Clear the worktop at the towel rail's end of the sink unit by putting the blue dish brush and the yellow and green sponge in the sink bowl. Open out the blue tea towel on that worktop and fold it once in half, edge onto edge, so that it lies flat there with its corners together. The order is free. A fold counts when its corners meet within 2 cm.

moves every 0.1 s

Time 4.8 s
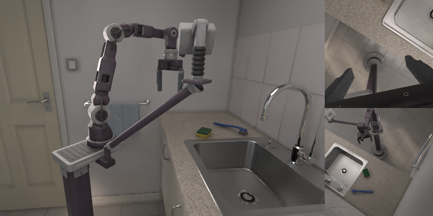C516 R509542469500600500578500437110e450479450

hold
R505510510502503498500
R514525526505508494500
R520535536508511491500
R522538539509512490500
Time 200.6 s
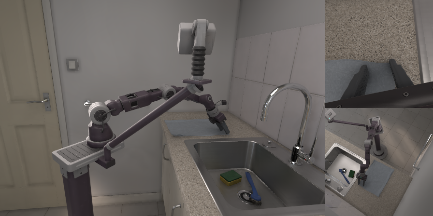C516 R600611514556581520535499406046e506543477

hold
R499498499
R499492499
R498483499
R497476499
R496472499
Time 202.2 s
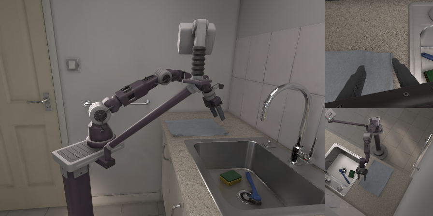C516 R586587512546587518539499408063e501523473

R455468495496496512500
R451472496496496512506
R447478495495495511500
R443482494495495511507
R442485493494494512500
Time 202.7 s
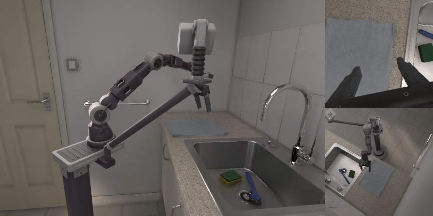C516 R561574509528595514546499411076e490506468

R441486492494494512507
R440487492494494512500
R439488493494495512507
R439488493494495511500
R443488493494495511500
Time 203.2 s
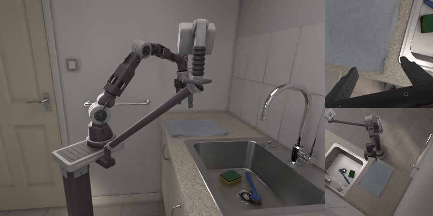C516 R531568504510599505554499416090e476493464

R463492495496496508500
R485497498
hold
hold
hold
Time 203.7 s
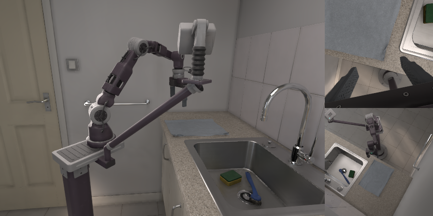C516 R524566503504600503556500417090e473490463

hold
hold
hold
hold
hold
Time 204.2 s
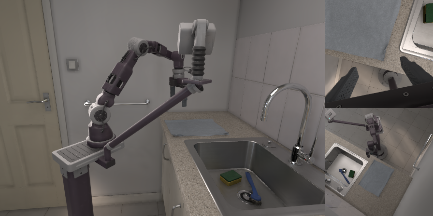C516 R524566503504600503556500417090e473490463

hold
hold
hold
hold
hold
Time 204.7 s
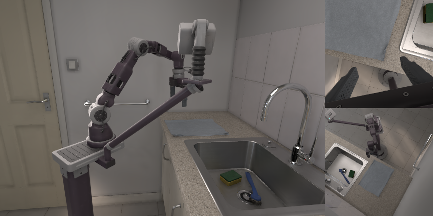C516 R524566503504600503556500417090e473490463

done
